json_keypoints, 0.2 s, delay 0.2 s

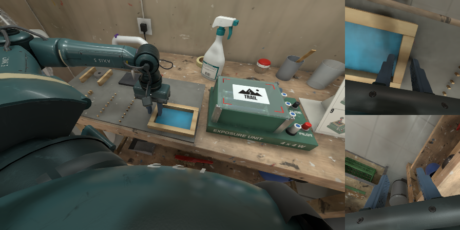R 289 -366 163, 1 -1 -100, 49 87 -1, 50. L 335 304 35, -1 0 -100, -37 93 0, 30. Base. Head 36 50. Camera 92 45 430, 52 38 -77, 59 -81 0
{"right": {"points": [288.3, -364.3, 282.9, 272.2, -396.3, 163.2, 306.4, -335.1, 162.7]}, "left": {"points": [335.8, 304.3, 155.1, 326.1, 327.5, 35.2, 344.2, 281.3, 35.0]}, "base": [0.0, 0.0, 0.000], "head": [0.628, 0.874]}

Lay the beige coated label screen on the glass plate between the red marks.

{"right": {"points": [288.4, -364.1, 282.8, 272.2, -396.2, 163.1, 306.5, -334.9, 162.6]}, "left": {"points": [336.0, 304.1, 146.8, 326.5, 327.5, 26.9, 344.6, 281.3, 26.8]}, "base": [0.0, -0.1, 0.000], "head": [0.625, 0.874]}
